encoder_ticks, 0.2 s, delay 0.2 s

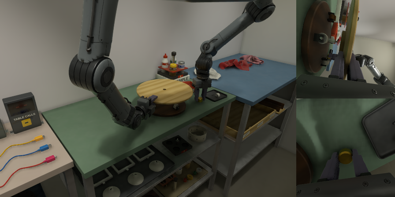R joints 39 47 -94 83 -42 -27 -54, 322 -299 24, 0 0 -100, -19 -98 0, 33. L joints -9 19 -48 64 -4 48 -87, 290 11 96, 60 -80 1, -1 1 100, 14. Torso joints 712. Base. Camera -534 423 569, 81 -37 -45, -42 -91 1
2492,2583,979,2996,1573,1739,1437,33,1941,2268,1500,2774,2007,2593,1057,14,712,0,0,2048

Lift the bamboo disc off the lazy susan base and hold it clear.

2487,2575,976,2982,1584,1742,1428,0,1935,2274,1502,2792,2010,2595,1057,0,712,0,0,2048
